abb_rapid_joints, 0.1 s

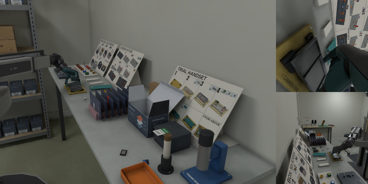R joints -65 85 142 -50 -88 37, 444 477 837, 14 -64 -76, 96 27 -5, 49, tips 15 -1 122, 17 89 122, 7 36 87, -8 31 78, -18 32 70. Torso joints 558. Base. Camera 645 -1088 1345, 16 92 -35, 99 -16 2
MoveAbsJ [-64.8,85.2,142.4,-50.3,-88.1,37.1], vmax, fine, tool0;
g_MoveTo 48.6;
Set_thumb [15.4,-0.8,122.4];
Set_index [16.8,89.3,122.1];
Set_middle [6.7,36.2,86.7];
Set_ring [-8.3,31.0,78.1];
Set_little [-18.2,32.1,70.3];
Set_torso [558.0];
Set_base [0.0,0.0,0.0];

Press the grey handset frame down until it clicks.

MoveAbsJ [-65.4,86.7,128.6,-47.1,-89.6,33.6], vmax, fine, tool0;
g_MoveTo 44.9;
Set_thumb [15.4,-0.9,122.3];
Set_index [15.8,81.3,123.1];
Set_middle [6.7,36.4,86.1];
Set_ring [-8.3,31.4,76.9];
Set_little [-17.4,32.2,70.3];
